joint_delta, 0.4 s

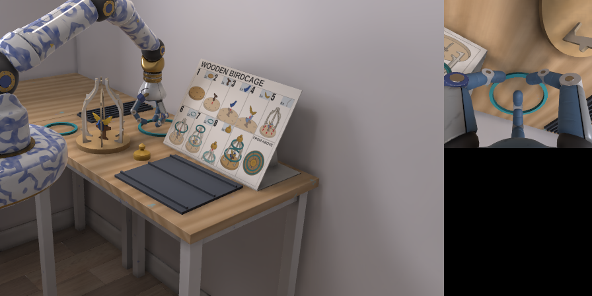R joints -12 59 13 70 -13 53 -68, 609 195 846, 0 0 -100, -9 100 0, 35, tips 0 -30 134, 20 11 132, -20 11 133. Torso joints 565. Base. Camera -302 -1245 1478, 60 70 -38, 78 -63 6

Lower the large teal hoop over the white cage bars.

R501505498508498485500492t500509499i498499499m501499500 B500500500
